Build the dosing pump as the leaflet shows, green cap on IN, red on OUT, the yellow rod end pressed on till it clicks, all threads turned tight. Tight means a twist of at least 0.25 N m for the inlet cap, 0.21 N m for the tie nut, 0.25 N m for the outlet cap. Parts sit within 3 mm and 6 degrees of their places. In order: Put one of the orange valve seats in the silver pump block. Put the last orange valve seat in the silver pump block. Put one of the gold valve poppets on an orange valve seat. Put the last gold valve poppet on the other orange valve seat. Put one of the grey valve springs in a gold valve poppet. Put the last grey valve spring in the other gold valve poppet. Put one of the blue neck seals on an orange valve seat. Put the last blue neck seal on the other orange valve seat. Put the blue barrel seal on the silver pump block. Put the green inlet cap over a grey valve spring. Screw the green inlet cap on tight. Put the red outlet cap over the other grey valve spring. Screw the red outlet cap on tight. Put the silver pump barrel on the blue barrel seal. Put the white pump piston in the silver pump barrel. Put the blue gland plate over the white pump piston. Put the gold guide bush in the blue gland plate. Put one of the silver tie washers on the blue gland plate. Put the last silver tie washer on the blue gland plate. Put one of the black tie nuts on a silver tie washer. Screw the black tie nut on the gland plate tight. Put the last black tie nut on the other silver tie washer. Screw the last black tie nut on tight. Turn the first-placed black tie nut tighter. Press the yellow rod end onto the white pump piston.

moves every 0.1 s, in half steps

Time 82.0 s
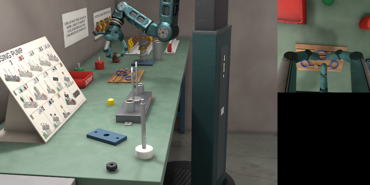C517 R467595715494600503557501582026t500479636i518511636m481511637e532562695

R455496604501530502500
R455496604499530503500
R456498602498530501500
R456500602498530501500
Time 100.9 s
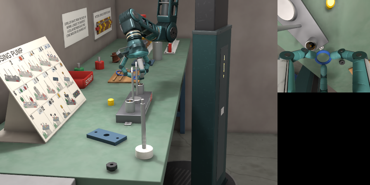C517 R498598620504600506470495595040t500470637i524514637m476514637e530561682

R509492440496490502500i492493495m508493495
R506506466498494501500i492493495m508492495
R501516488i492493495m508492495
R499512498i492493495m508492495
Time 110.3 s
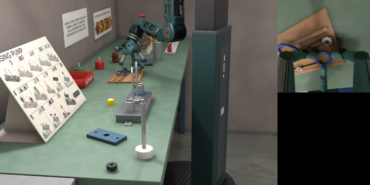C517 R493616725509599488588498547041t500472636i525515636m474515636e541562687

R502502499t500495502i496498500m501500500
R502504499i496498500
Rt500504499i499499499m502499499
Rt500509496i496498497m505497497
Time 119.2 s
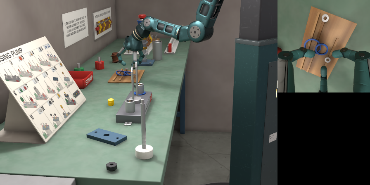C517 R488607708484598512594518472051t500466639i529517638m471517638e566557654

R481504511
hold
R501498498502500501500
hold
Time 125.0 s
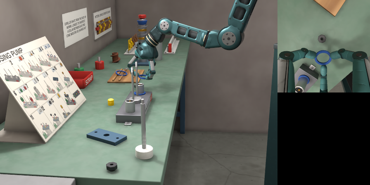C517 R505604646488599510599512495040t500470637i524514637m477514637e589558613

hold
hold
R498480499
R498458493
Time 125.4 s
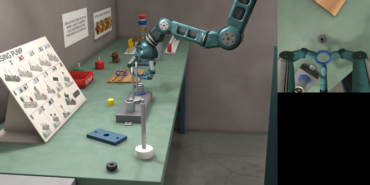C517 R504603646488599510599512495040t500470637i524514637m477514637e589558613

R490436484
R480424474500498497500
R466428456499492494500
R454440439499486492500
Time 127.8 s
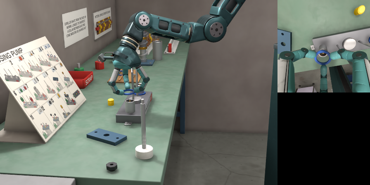C517 R490596559503600502577496564040t500469638i523513636m477514637e565546588

R500526500
Ri491495494
hold
hold
hold
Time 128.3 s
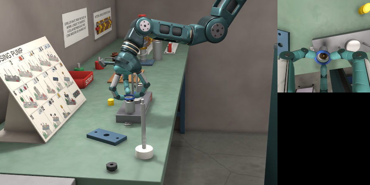C517 R490599559502600502577497564040t500469638i523513636m477514637e566547589

R503500502497500500500
R504500501493500502500
R506500502492500504500
R503498502493500502500
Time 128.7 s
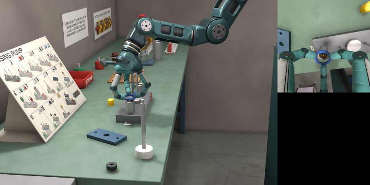C517 R491599560501600498577501564040t500469638i523513636m477514637e567548590

R502498501496500502500
hold
hold
hold
R500502500t500508496i489494494m512492492
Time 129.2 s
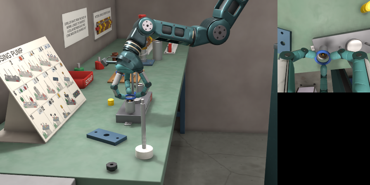C517 R491599560500600496577503564040t500469638i523513636m477514637e568549591

R500504500m512492492
R500510500m513492492
R500516500
R500520500
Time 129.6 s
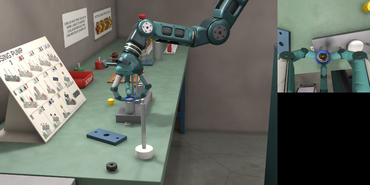C517 R491601560500600496577502564040t500469638i523513636m477514637e568549591

R500522500
R500528500
R500540500
R500548500
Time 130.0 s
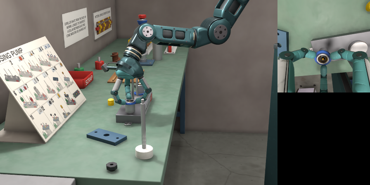C517 R491605559499600496577503564040t500469637i523513635m476514636e568549591

R500552500
R500546500
R500538500
R500528500m512492492
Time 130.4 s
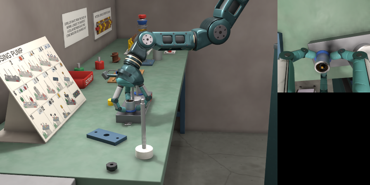C517 R491611559499600496577503564040t500469637i523514635m476514636e568549591

Rm512491492
hold
hold
R496502499500500500500
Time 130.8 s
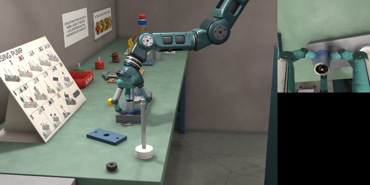C517 R491612559499600496577503564040t500469637i523514635m476514635e568549591

Rm512491493
Rm512491493
Rm512491493
R498500499m512491493
Rm512491493
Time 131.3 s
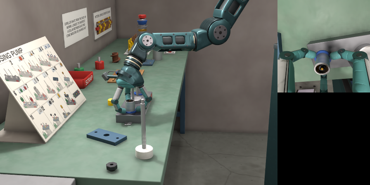C517 R491611559499600496577503564040t500469638i523513636m476514636e568549591

Rm512491493
Rm512491493
R500500500m512491493
Rt500509496i489494495m512491493
Rm512491492
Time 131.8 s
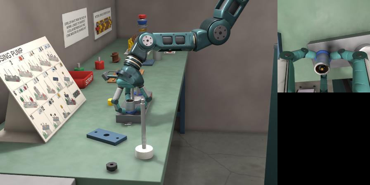C517 R491611559499600496577503564040t500469638i523513636m477514636e569549591

Rm512491492
Rt500507496i491495496m510493494
Rt500503499i497498499m504497498
Rt500500501i501500500m499500500
Rt500499501
Rt500497503i502501500m498501500
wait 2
Rt500499501
hold
R500500500
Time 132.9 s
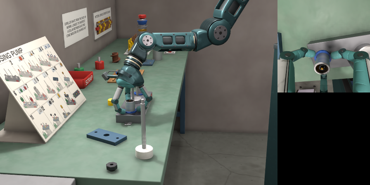C517 R491611559499600496577504564044t500467641i525515636m475515636e569549591

R500496500500500497500t500500499
R500480500
R500464500t500502498i501501500m499501500
R502464501t500501499i503502501m497502501
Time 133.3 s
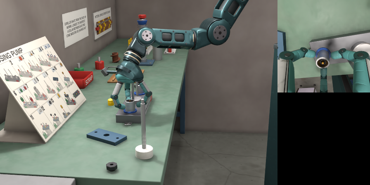C517 R491606559500600495577503564045t500467639i526515636m474515636e568549591

R502472501t500501498
R500484500t500500498
hold
hold
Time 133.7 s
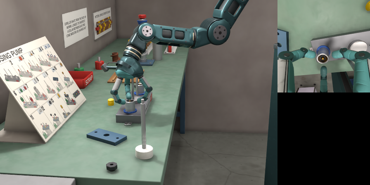C517 R491603560500600495577503564048t500468637i528516637m472516637e568549591

hold
R500480500t500505499i496498499m504498499
R498456503501500498500t500510499i491495499m509495499
R487432510501502498500t500511500i490494500m510494500
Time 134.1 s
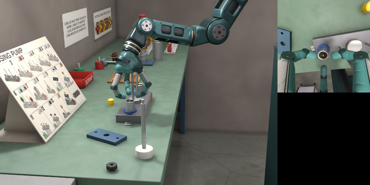C517 R491597560501600496577502564036t500475636i523513636m477513636e568548591

R475420519502504497500t500512500i490494500m511494500
R456422534502506497500t500500499i499499499m501499499
R443436550502506497500t500502498i496498497m504498497
R437458568502506497500t500501500i496498500m504498500
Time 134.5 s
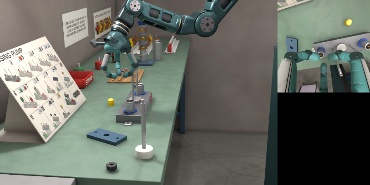C517 R481582568503600497579500561023t500480635i517510635m483510635e558542592

R436476582502506497500i497498501m503498501
R447492593503506500500t500503501i497498501m503498501
R465504600503506502500t500501499i499499499m502499499
R490512604503506502500t500504498i495497497m506497497
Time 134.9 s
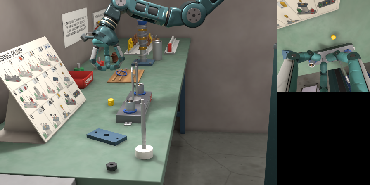C517 R471581589503600499582498557015t500483636i513508636m487508636e549534600

R510512604t500499500i499500500m501500500
R532508601503504502500t500502499i497498498m503498498
R550504595503506502500t500500502i502501502m498501502
R566500585503506502500t500501500i499499500m501499500
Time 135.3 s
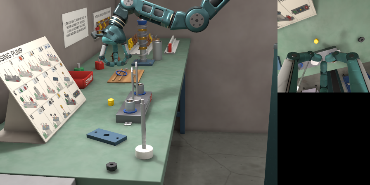C517 R479582611501600501584499554011t500485636i512507635m489506635e555540610

R576498578505506504500t500500501i502501502m498501502
R583504572505506504500
R584514565505506504500
R577534555503506505500
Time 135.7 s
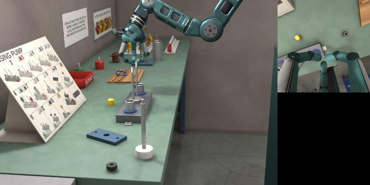C517 R496584626497600504587501550013t500485636i513507636m488507636e570550615

R565554543503506505500
R548574530503504505500
R532582517503504505500
R517572508503504505500
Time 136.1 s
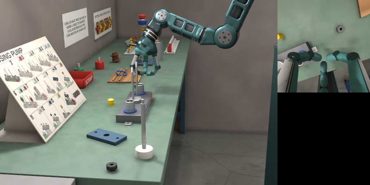C517 R506600632493600506588503547013t500485636i513507636m487507637e585557614

R506552502503504505500
R502526501
R500508500
hold
hold
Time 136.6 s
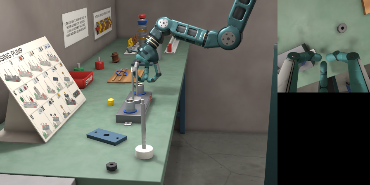C517 R506605632491599507589505546013t500485636i513507636m487507637e588558612

B504500503
B515500512
B530501524
R496504505 B543501536
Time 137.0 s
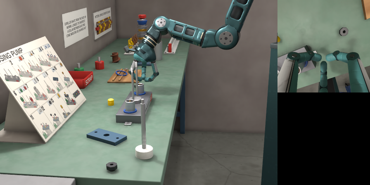C517 R502604632490599508587505549013t500485636i513507636m487507637e583558616

B552502542
R495504503 B556502545
B554502543
B547502537
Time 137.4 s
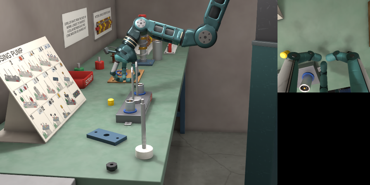C517 R481605634490599506580505560013t500485636i513507636m487507637e565558628

B535501528
R503498497 B520501515
R504498499
hold
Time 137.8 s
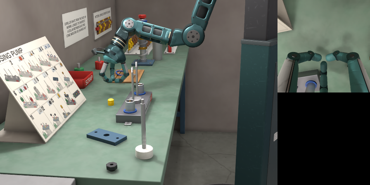C517 R472605634490599505576504564013t500485636i513507636m487507637e556558633

R506496498
hold
hold
hold
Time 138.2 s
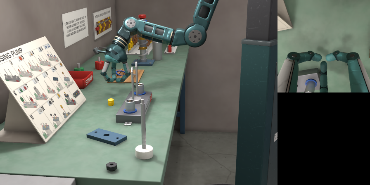C517 R473605634490599505577505564013t500485636i513507636m487507637e557558633

hold
hold
R502498519500502503500
R503500544501504504500
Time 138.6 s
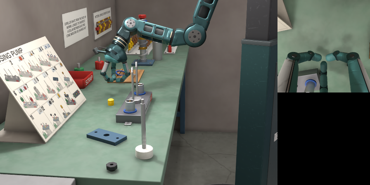C517 R473605636489599505577505564013t500485636i513507636m487507637e557558633

R503502570499506506500
R505502591501506507500
R508500602501508507500
R509498606502508509500
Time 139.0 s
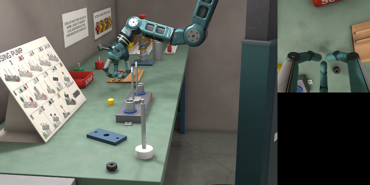C517 R474605654484599506580509560013t500485636i513507636m487507637e558558638

R511496608504508507500
R511494608505508506500
R508496607504510505500
R505498607504510505500
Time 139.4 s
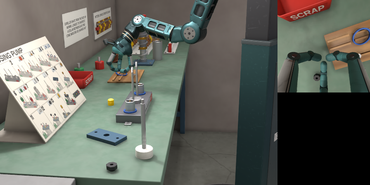C517 R476604677480598509583512555013t500485636i513507636m487507637e557556646

R501500608503508503500
R497502606504508502500
R491506603504508502500
R489508594504508502500
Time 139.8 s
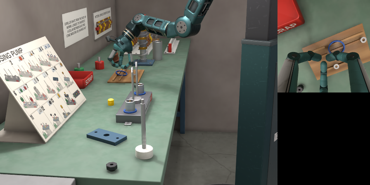C517 R475605701479597512586513550013t500485636i513507636m487507637e551551658

R490506573503506500500
R492504548501504502500
R496500524
R501500507500502500500
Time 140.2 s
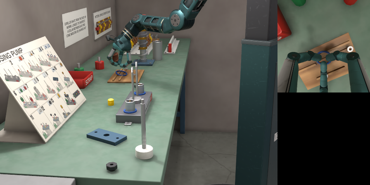C517 R474606712478597514587513547013t500485636i513507636m487507637e547545666

R502500499
hold
R499500498
hold
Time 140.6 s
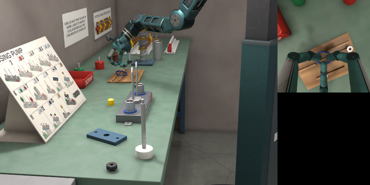C517 R474606712478597514587513547013t500485636i513507636m487507637e547545665

R497506503
R493514504
R488524505
R487532506501500502500
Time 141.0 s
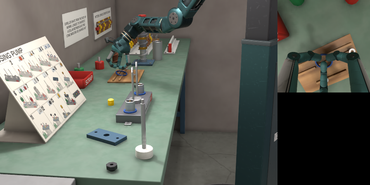C517 R472610713478597514587513547013t500485636i513507636m487507637e546544667

R489532506
R494524505
R497514503
hold
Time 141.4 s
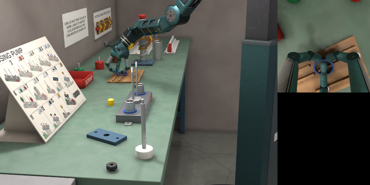C517 R471614714478596514587513547013t500485636i513507636m487507637e543541669

hold
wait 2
Rt500503500i498499500m502499500
Rt500505500i496498500m504497500
R498502501
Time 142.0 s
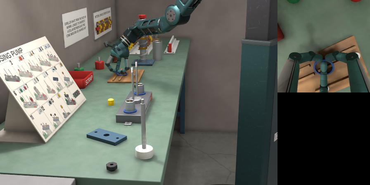C517 R471614714478596514587513547007t500488636i511506636m490506637e543541669

Rt500504500i496498500m505497500
Rt500504500i496497500m500500499
Rt500500499i499500499m501499499
Rt500501498i497498497m504498497
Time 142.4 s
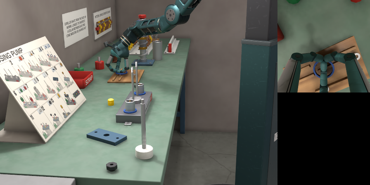C517 R470614714478596514587513547004t500490636i509505637m490506637e543540670

Rt500502498i496498496m506496496
hold
Rt500503498i495498497m507496496
Rt500503498i495497496m507496495
Rt500504498i494497496
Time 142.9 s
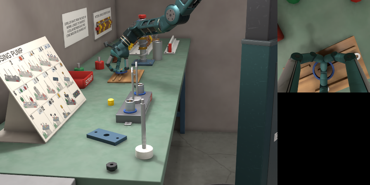C517 R470614714478596514587513547003t500491636i508505636m491505637e543540670

Rm508495494
hold
hold
Rt500503497
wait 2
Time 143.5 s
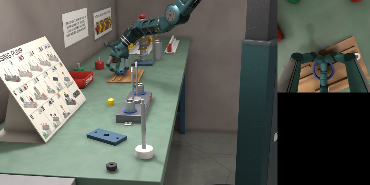C517 R470614714478597514587513547002t500491636i508505636m491505637e543540670

R502502499
hold
hold
R503486497
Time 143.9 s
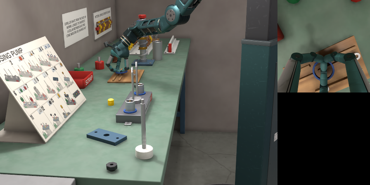C517 R471614714478596514587513547002t500491636i508505636m491505637e543541669

R506472492
R505470475500498497500
R505476452499494496500
R503482425499492496500
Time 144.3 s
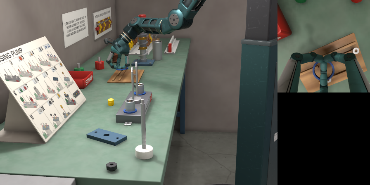C517 R472609708479597514587512549002t500491636i508505636m491505637e546546664

R499486405498492494500
R498490393496490493500t500503498i494498496
R496492392496490493500i494498496
R499496392496490493500i494498496
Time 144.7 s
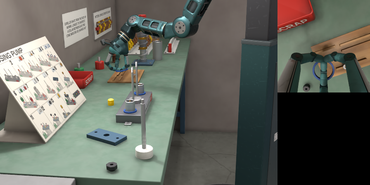C517 R472606686483598511583508554002t500491636i508505636m491505637e550552652

R499496392496490493500i494498496
R496496392496490493500i494498496
R496496392496490493500i494498496
R499496392496490493500i494498496
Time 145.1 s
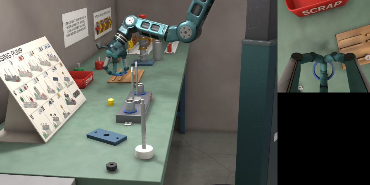C517 R471606662488599508580505560002t500491636i508505636m491505637e553555642

R498496393496490493500i494499496
R496496392495490491500i494499496
R496496392495490494500i494499496
R496496392495490494500i494499496m508495494
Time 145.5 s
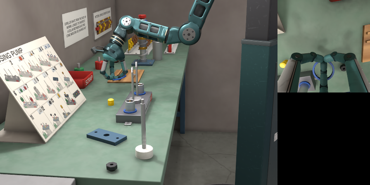C517 R471605639493600505575502566002t500491636i508505636m491505637e552556635

R498498393496490493500i494499496m508495494
R496496392496490493500i494499496m508495494
R496498392495490494500i494499496m508495494
R499498392496490495500i494499496m508495494
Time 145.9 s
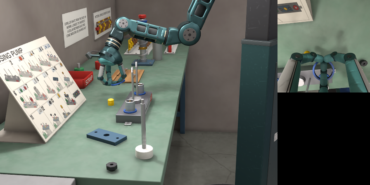C517 R471604615498600502570500571002t500491636i508505636m491505637e549555628

R501498393496490495500i494499496m508495494
R504500401496490495500i494499496
R507502411496492498500i494499496
R519504438i494499496
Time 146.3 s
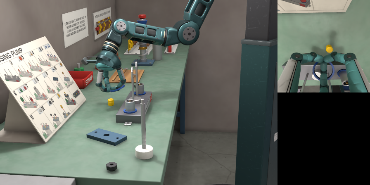C517 R471604593501600500565499576002t500491636i508505636m491505637e546553621

R529504463i494499496
R549506481i494499496
R562508488i494499496
R558510491i494499496
